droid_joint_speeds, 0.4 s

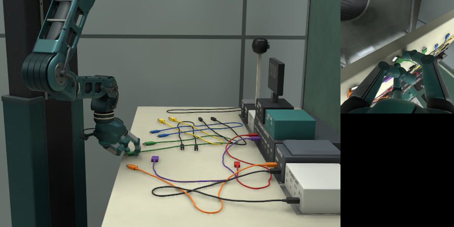R joints -97 -44 125 0 -81 19, 94 132 8, 13 63 -77, 15 75 64, 32, tips 0 29 106, 19 11 152, -19 11 152. Torso joints 791. Base. Camera 953 -1044 480, -50 83 -23, 86 52 1

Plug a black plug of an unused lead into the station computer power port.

[0.00, -0.03, 0.14, 0.00, -0.11, 0.00, 0.78, 0.000, 0.000, 0.000, 0.000, 0.000, 0.000, 0.000, 0.000, 0.000, 0.000, 0.000, 0.000, 0.000]
